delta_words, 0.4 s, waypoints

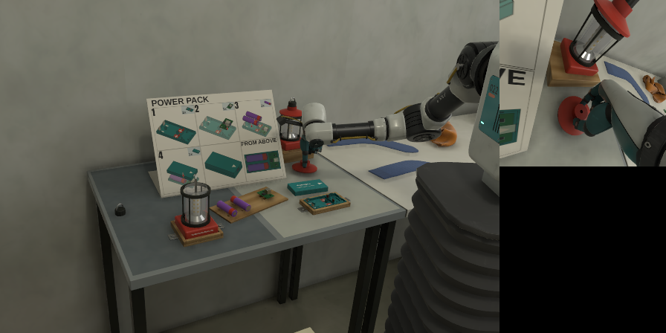R 218 625 1437, 0 100 0, 17 0 99, 16, tips 15 24 124, 15 66 126, 6 44 66, -9 40 58, -21 39 53. Base. Camera 658, 2 41 91, 100 -4 0

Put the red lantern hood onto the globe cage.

R left 8 up 50 near 49 tipaway 1 ccw 8 tipleft 2 close 15t501512497i502488497m500500497r499501499l500501499 B500500500
